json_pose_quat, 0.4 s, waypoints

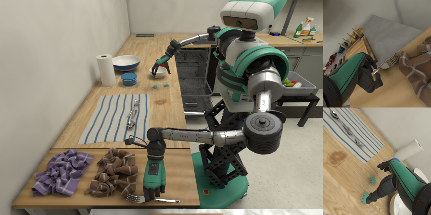R 422 -321 1041, -1 0 -100, 96 27 -1, 96, tips 15 -12 123, 21 106 124, 4 106 125, -13 107 122, -28 104 102. L 451 516 936, 1 4 -100, -7 -100 -4, 7, tips 17 -31 106, 18 -63 108, 6 -43 74, -10 -40 66, -21 -39 59. Base. Camera 398 856 1557, 2 -82 -57, -100 -2 -1
{"right": {"position": [0.422, -0.321, 1.041], "rotation": [0.002, -0.604, -0.797, 0.002], "gripper": 0.096, "thumb": [0.015, -0.012, 0.123], "index": [0.021, 0.106, 0.124], "middle": [0.004, 0.106, 0.125], "ring": [-0.013, 0.107, 0.122], "little": [-0.028, 0.104, 0.102]}, "left": {"position": [0.451, 0.516, 0.936], "rotation": [0.022, -0.999, 0.036, -0.003], "gripper": 0.007, "thumb": [0.017, -0.031, 0.106], "index": [0.018, -0.063, 0.108], "middle": [0.006, -0.043, 0.074], "ring": [-0.010, -0.040, 0.066], "little": [-0.021, -0.039, 0.059]}, "base": [0.000, 0.000, 0.000]}

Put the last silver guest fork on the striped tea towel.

{"left": {"position": [0.451, 0.530, 0.933], "rotation": [0.024, -1.000, 0.020, -0.004], "thumb": [0.018, -0.030, 0.106], "index": [0.018, -0.062, 0.108]}}
